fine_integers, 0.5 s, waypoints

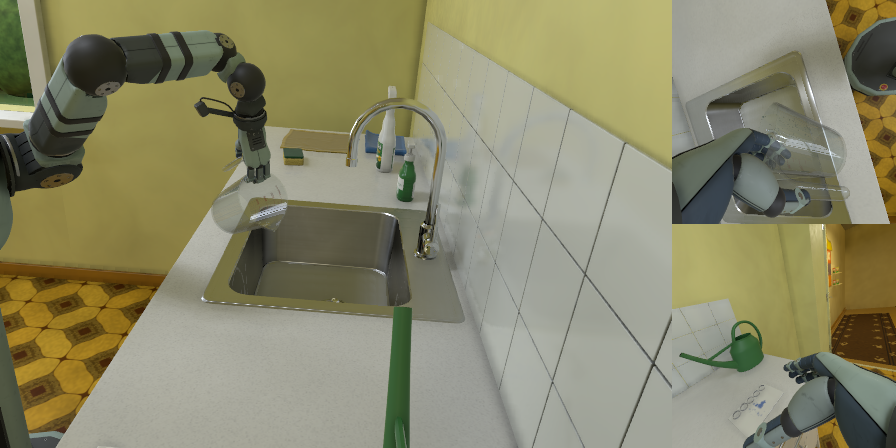R 465 -66 1218, 45 74 -50, 85 -53 -3, 81, tips 13 -10 103, 18 89 104, 3 90 105, -11 90 102. L 254 540 1111, -71 25 -65, -68 -3 73, 42, tips 11 -12 104, 18 -65 105, 4 -67 105, -10 -71 102. Camera 1163 -71 1487, -65 64 -42, 68 73 7
46473,-6631,121846,-20696,-11215,-11703,8060,1251,-1033,10330,1776,8897,10428,329,8961,10529,-1056,8988,10218,25448,53971,111092,17282,-18769,-10337,4184,1110,-1152,10435,1762,-6532,10515,352,-6660,10531,-1010,-7052,10170

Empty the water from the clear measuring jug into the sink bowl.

46483,-6651,121844,-20689,-11209,-11716,8060,1251,-1032,10330,1776,8896,10428,329,8961,10529,-1056,8987,10219,21209,53945,110816,20349,-21014,-7479,2663,1509,-4750,9235,1753,-4539,10010,379,-5466,10239,-1061,-6417,10111
